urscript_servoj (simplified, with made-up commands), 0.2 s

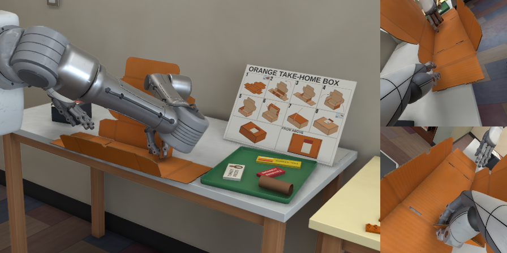R joints 48 36 -48 93 71 -81 -39, 635 -143 790, 4 -28 -96, -2 96 -28, 0, tips 17 41 133, 24 55 131, 6 57 129, -13 121 130. L joints 35 56 -38 100 79 -67 -30, 613 311 791, -5 13 -99, -39 91 14, 39, tips 30 -105 101, 29 -154 105, 4 -166 110, -19 -157 105. Torso joints 694. Base. Camera -625 -1091 1394, 79 53 -31, 57 -82 4
right: servoj([0.8399, 0.6295, -0.8324, 1.6236, 1.2456, -1.4139, -0.6775])
right: rq_move(255)
right: set_thumb([0.017, 0.041, 0.133])
right: set_index([0.024, 0.055, 0.131])
right: set_middle([0.006, 0.057, 0.129])
right: set_ring([-0.013, 0.121, 0.130])
left: servoj([0.6040, 0.9792, -0.6690, 1.7432, 1.3774, -1.1715, -0.5313])
left: rq_move(158)
left: set_thumb([0.030, -0.105, 0.101])
left: set_index([0.029, -0.154, 0.105])
left: set_middle([0.004, -0.166, 0.110])
left: set_ring([-0.019, -0.157, 0.105])
set_torso([0.694])
set_base([0.000, 0.000, 0.0000])

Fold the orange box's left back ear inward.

right: servoj([0.8446, 0.6138, -0.8608, 1.5817, 1.2329, -1.4271, -0.6779])
right: set_thumb([0.021, 0.061, 0.124])
right: set_index([0.023, 0.052, 0.129])
right: set_middle([0.006, 0.048, 0.125])
right: set_ring([-0.012, 0.123, 0.127])
left: servoj([0.6672, 0.9176, -0.6932, 1.6531, 1.3701, -1.1870, -0.5467])
left: set_middle([0.005, -0.165, 0.111])
set_torso([0.693])
set_base([0.000, 0.000, 0.0004])
